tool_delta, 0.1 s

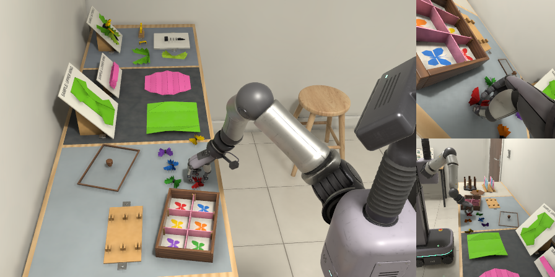R -7 967 997, -4 100 -1, -99 -4 -13, 11, tips 13 22 104, 13 55 105, 5 36 63, -8 34 55. Base. Camera 982, 2 62 78, 100 -3 0

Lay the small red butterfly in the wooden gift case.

R500500500500500500494t500505500i500497500m500500500r500500500 B500500500
